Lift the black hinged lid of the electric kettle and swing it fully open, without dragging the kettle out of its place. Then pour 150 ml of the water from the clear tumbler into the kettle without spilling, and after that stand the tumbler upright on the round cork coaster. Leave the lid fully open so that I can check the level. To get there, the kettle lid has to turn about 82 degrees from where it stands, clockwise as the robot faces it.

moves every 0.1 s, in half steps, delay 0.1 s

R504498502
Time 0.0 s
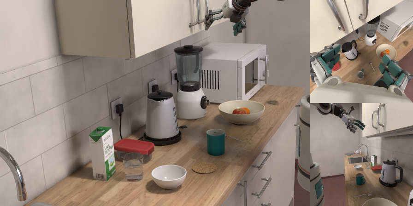C520 R562587706462565566593527526120e700513648

R502500501
R503504499e500508500
R504512500e502518501
R504520500e503526499
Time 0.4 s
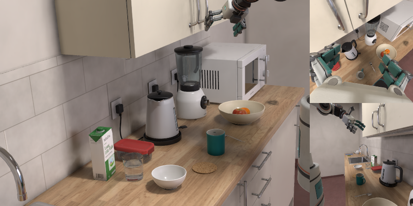C520 R562588706462565566593527526120e700515648

R504528502e500530500
R502534501e500536500
R502540501e498540499
R503546499e497540501
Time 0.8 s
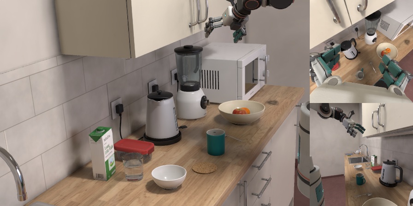C520 R562597706462565566593527526120e700523648

R504548500e497540501
R504544502e498540499
R504538502e500540500
R504536500e500540500
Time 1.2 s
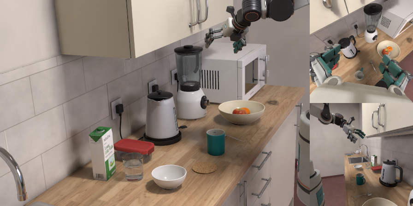C520 R562607706462565566593527526120e699531648

R504534500e502540501
R503536499e500540500
R502536501e500540500
R502538501e500540500
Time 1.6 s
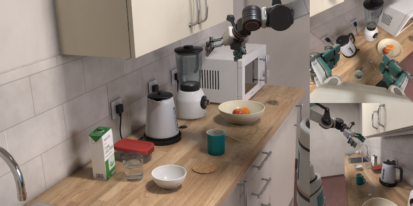C520 R562616706462565566593527526120e699540648

R504538502e500540500
R504536500e503542499
R504538500e502542501
R503538499e500542500
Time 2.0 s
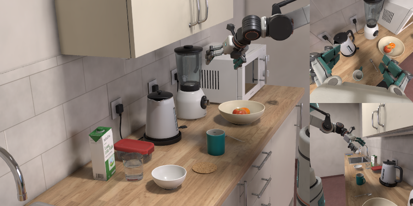C520 R562625706462565566593527526120e700549648

R502540501e500542500
R502538501e500542500
R504540502e500542500
R504542500e500542500
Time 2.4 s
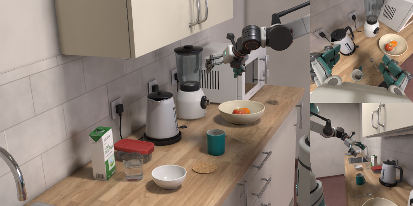C520 R562634706462565566593527526120e699559648

R504538500e502542501
R502536501e500540500
R502536501e500540500
R502538501e500542500
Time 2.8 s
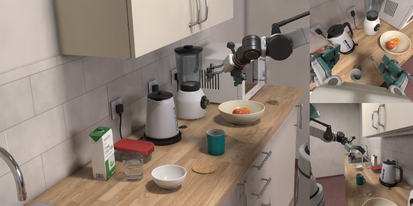C520 R562643706462565566593527526120e699568648

R504540500e500542500
R504540500e500540500
R503536499e500540500
R502536501e500540500
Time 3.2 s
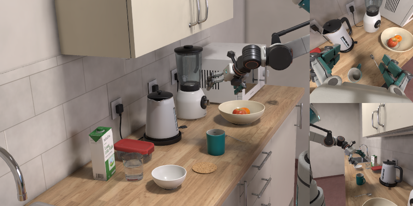C520 R562652706462565566593527526120e700577648

R502538501e500540500
R502538501e500540500
R503538499e500542500
R504536500e503542499
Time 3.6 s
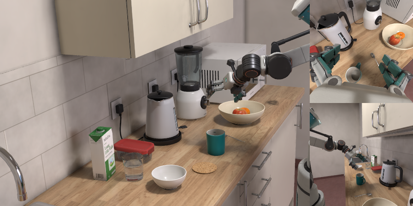C520 R562661706462565566593527526120e699586648

R504532502e503542499
R502526501e504542500
R502520501e504532500
R503510499e502516501
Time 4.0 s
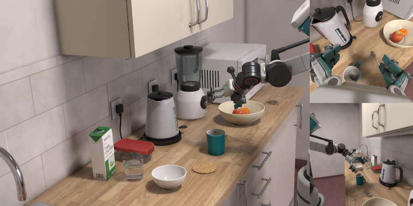C520 R562667706462565566593527526120e700594648

hold
hold
R504500502
hold
hold
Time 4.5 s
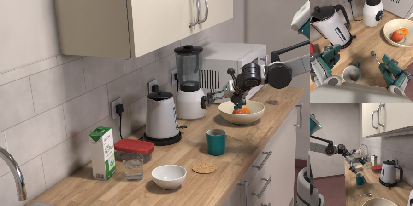C520 R562668706462565566593527526120e700595648

R497496503496502505500
R491494505490506509494
R483490508481512514500
R477486514473516519488
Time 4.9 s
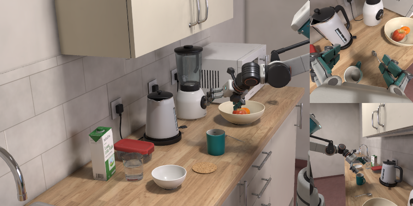C520 R560667707461567563592533522120e698594647

R469484517466520523500
R465480520462522527494
R463480521462524529500
R463478521459524530494
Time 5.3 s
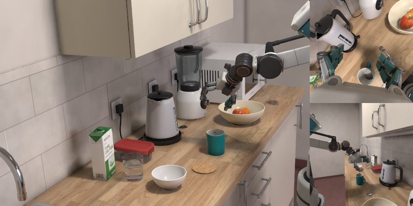C520 R552664711457575551585552496102e691592644

R462478519459524530500
R462478519462524529495
R463478521462524529500
R463478521461524531494
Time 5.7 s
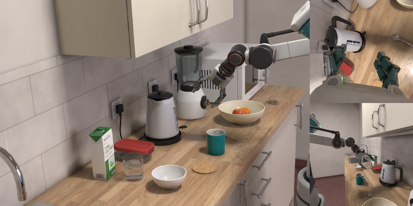C520 R543660715448577536568563463091e683590643

R461476520461524531500
R461476520462524529495
R463476521462524529500
R465476520461524531494
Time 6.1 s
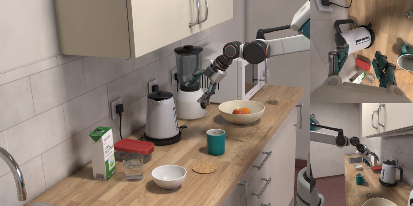C520 R534655720436573524543560433079e676588644

R465476520461524531500
R463476521461522531495
R462478523461522531500
R460482522459522530495
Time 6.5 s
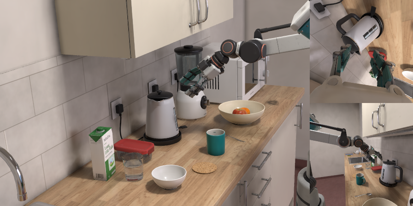C520 R525650725424563516517543411067e670587647

R459484524461522531500
R458490523461522531494
R460496522466520529500
R465500520473516523500
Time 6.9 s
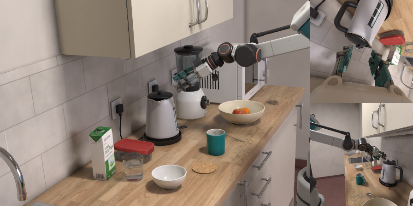C520 R515648730413548513494515401055e662587653

R475502513480510517500
R485502509486506512500
R494500504
R500498500499502502500
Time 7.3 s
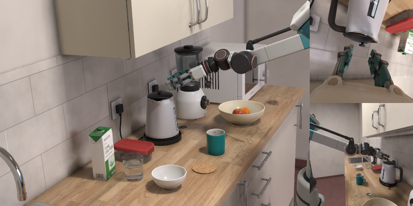C520 R510649733409539513486500401055e658587656

R503496499
hold
hold
hold
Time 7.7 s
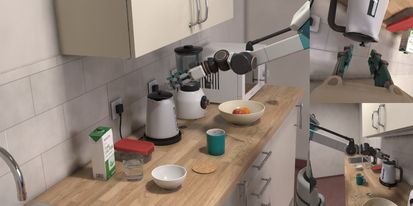C520 R510649733409539514485500401055e658587656

R504496500
R504494500
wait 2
R503498499
hold
R500498500
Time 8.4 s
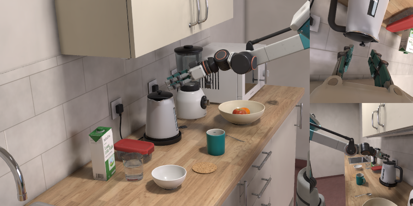C520 R510648733409539514485500401055e659587655

R493502501
R480506502500500500492
R466510503
R462512503500500500486
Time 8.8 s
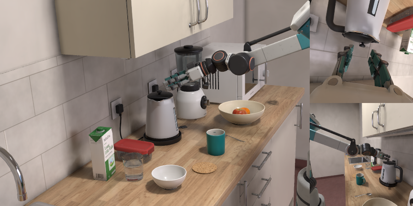C520 R505650734409539514485500401047e655587658

R462512503
R469510502500500500496
R477508503
R486504503
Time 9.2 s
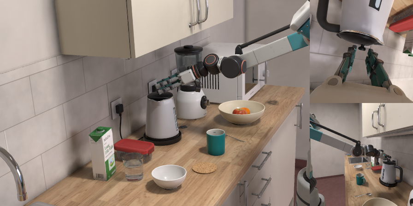C520 R498653734409539514485500401037e648588662

R493500501
R498498499
hold
hold
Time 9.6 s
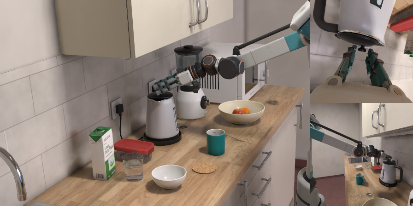C520 R496654734409539514485500401037e647588663

R502498501500500500480
hold
hold
hold
hold
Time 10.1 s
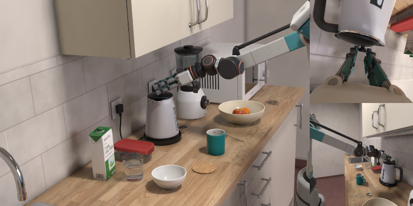C520 R496654735409539514485500401022e647588663

hold
hold
R503496497500498500492
hold
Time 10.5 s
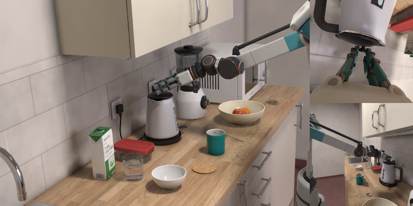C520 R496654735409539513485500401022e647588663

hold
R503494497497500501500
R505490498493500501500
R506484502484500502500
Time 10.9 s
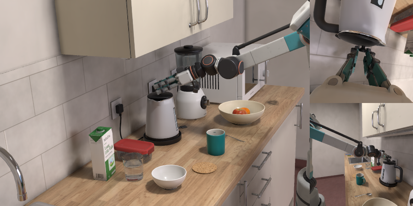C520 R496653735409539512485498401022e647588663

R505480504477500503500
R505480509472500504500
R505478513470500505500
R506478516467500506500
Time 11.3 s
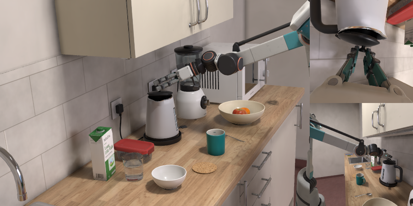C520 R496650737408539504486477404022e646589665

R506478516465500505500
R506478516465500505500
R507480518467502506500
R507482520467502506500
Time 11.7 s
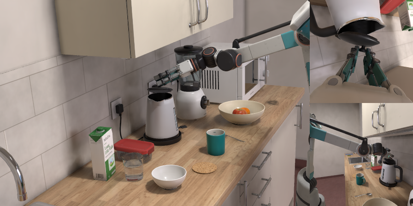C520 R497646742407535495487453413022e643589669

R507484520467500506500
R506484522465500505500
R506484522465500505500
R508488523467500506500
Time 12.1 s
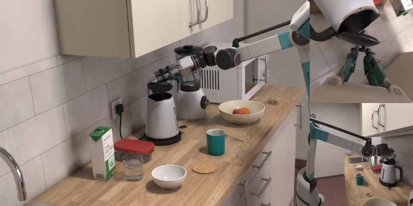C520 R498644747405529486489431429022e640591674

R508490523467500506500
R506490522467500506500
R506492522467502506500
R506494522467502506500
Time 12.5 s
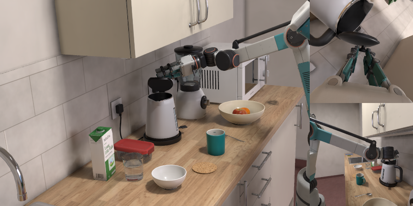C520 R499643752404522480492415448022e637593680

R508496523466500508500
R505498524466500508500
R503500523467500506500
R505500519470500505500
